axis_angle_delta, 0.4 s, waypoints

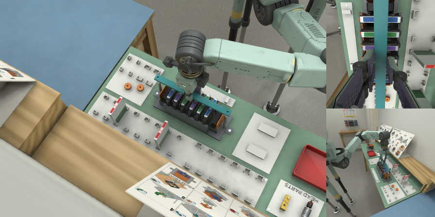R 596 -144 157, 0 0 -100, 99 -14 0, 19. Base. Camera 1029 35 1146, -33 -22 -92, -39 92 -9

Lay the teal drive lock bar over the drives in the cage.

position: -0.1 0.1 -1.5; rotation: 0.72 0.58 -0.38 0.1; gripper: 0.0
base: 0.0 0.0 0.0
